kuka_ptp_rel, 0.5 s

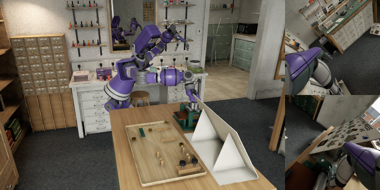R joints 130 58 -98 72 59 -82 76, 617 -482 980, 1 0 -100, 50 -87 0, 18, tips 17 24 107, 17 70 108, 7 44 71, -10 41 63. L joints 148 78 -64 112 85 -113 47, 402 381 1204, 0 0 -100, -94 -34 0, 96, tips 15 12 123, 21 -106 124, 4 -106 125, -13 -107 122. Torso joints 375. Base. Camera 679 -1718 1580, -29 88 -37, 95 30 -2

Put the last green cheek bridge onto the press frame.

R: PTP_REL {A1 0.33, A2 24.72, A3 4.11, A4 18.65, A5 6.97, A6 13.10, A7 -30.68}
R: GRIP(19.2)
R: SET_middle({middle_x 0.0, middle_y 0.1, middle_z 2.0})
R: SET_ring({ring_x 0.0, ring_y -0.1, ring_z 1.1})
L: PTP_REL {A1 -0.09, A2 0.06, A3 -0.06, A4 -0.02, A5 -0.04, A6 0.12, A7 -0.06}
